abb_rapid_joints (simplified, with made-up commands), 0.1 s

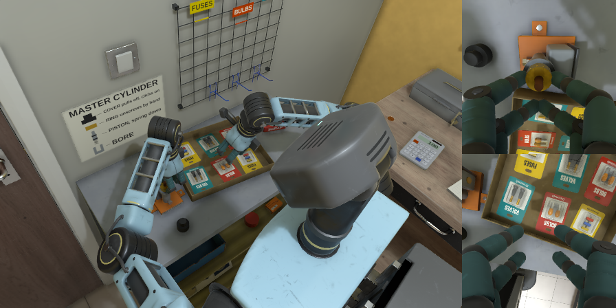R joints 50 60 -46 133 -115 99 -34, 423 -212 159, 29 2 -96, 7 -100 0, 34, tips 18 -25 131, 19 25 131, -19 25 131, -19 -25 131. L joints 63 -1 -61 69 -127 104 50, 500 -39 89, 0 -1 -100, 99 -14 0, 21, tips 18 19 130, 19 -19 131, -19 -5 127, -19 5 127. Torso joints 699. Base. Camera 7 301 933, 41 -50 -76, -71 -70 8
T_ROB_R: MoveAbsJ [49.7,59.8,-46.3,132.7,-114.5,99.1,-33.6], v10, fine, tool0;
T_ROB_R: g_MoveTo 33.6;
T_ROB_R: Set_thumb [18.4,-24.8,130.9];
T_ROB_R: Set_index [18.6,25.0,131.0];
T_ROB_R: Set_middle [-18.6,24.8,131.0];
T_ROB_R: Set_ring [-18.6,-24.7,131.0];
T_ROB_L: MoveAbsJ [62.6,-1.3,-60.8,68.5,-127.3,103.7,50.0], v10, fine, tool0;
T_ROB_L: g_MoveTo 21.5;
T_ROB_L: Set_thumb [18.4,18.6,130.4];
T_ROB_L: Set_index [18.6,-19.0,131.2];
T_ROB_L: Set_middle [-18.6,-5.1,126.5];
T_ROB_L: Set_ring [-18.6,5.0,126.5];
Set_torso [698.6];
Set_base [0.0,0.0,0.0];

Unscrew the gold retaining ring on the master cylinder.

T_ROB_R: g_MoveTo 33.4;
T_ROB_R: Set_thumb [18.4,-25.7,130.9];
T_ROB_R: Set_index [18.6,24.6,131.0];
T_ROB_R: Set_middle [-18.6,25.1,131.1];
T_ROB_R: Set_ring [-18.6,-25.1,131.1];
T_ROB_L: MoveAbsJ [61.9,-3.2,-57.4,65.1,-131.1,104.2,84.7], v150, fine, tool0;
T_ROB_L: g_MoveTo 6.5;
T_ROB_L: Set_thumb [18.6,-7.0,118.8];
T_ROB_L: Set_index [18.6,19.0,108.2];
T_ROB_L: Set_middle [-18.6,17.0,112.4];
T_ROB_L: Set_ring [-18.6,-17.1,112.5];
Set_base [-0.2,0.3,0.0];
